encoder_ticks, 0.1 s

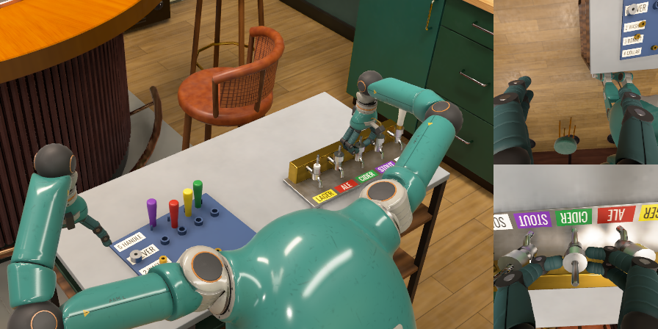R joints 102 93 -91 76 -74 77 88, 513 -530 86, 1 0 -100, -9 100 0, 29, tips 0 -25 130, 12 21 131, -12 21 130. L joints 133 124 -75 123 -58 116 -56, 276 421 307, -1 -1 -100, 0 -100 1, 126, tips 0 75 145, 12 -74 147, -12 -74 147. Torso joints 414. Base. Camera -745 634 1335, 67 -41 -62, -50 -87 4
3208,3101,1008,2912,1210,2925,3053,29,0,-25,130,12,21,131,-12,21,130,3567,3462,1199,3442,1389,3364,1411,126,0,75,145,12,-74,147,-12,-74,147,414,0,0,2048

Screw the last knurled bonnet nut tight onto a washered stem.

3208,3102,1008,2912,1210,2925,3054,27,0,-27,129,12,16,131,-12,16,130,3567,3462,1199,3442,1389,3364,1411,126,0,75,145,12,-74,147,-12,-74,147,414,0,0,2048
